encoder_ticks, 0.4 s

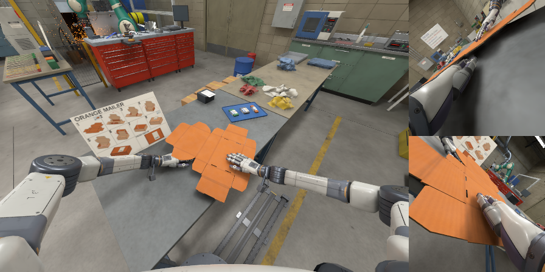R joints 46 57 -89 90 16 3 45, 529 -217 770, 25 24 -94, 68 65 35, 30, tips 55 104 74, 27 144 97, 4 154 101, -17 144 98, -40 123 85. L joints 66 33 -117 62 13 32 54, 579 116 756, 13 -37 -92, -30 87 -39, 30, tips 56 -104 74, 26 -143 97, 4 -153 102, -18 -145 97, -39 -118 91. Torso joints 744. Base. Head -2 45. Camera 131 -4 1459, 71 -3 -70, -4 -100 0
2572,2700,1037,3076,2233,2078,2563,30,55,104,74,27,144,97,4,154,101,-17,144,98,-40,123,85,2804,2424,715,2754,2197,2412,2658,30,56,-104,74,26,-143,97,4,-153,102,-18,-145,97,-39,-118,91,744,0,0,2048,2020,2558

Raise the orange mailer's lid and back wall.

2520,2663,1073,3014,2223,2104,2543,29,55,104,74,27,143,97,4,153,102,-17,145,97,-40,123,85,2821,2421,703,2763,2194,2399,2675,30,56,-104,74,26,-143,97,4,-153,103,-18,-145,97,-40,-123,85,744,0,0,2048,2020,2558
